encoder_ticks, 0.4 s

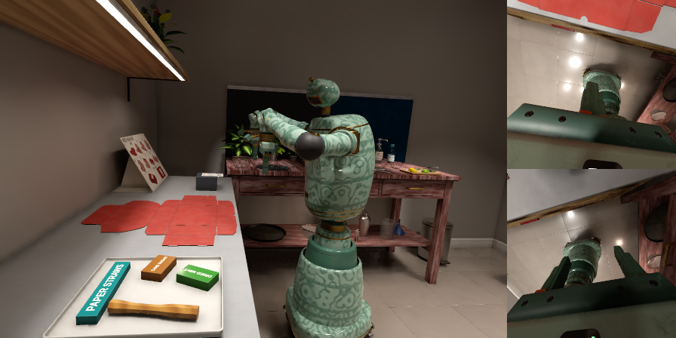R joints 128 52 -107 125 138 -101 101, 406 -210 177, 1 1 -100, 0 -100 -1, 80. L joints 97 51 -70 126 146 -133 123, 403 208 176, 1 0 -100, 0 -100 0, 0. Torso joints 271. Base. Camera 574 1368 384, -10 -98 -17, -99 10 5
3509,2644,829,3470,3618,894,3194,80,3151,2632,1246,3476,3715,538,3451,0,271,0,0,2048

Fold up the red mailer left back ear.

3510,2644,829,3472,3619,895,3195,80,3151,2633,1246,3477,3715,539,3451,0,271,41,49,2050
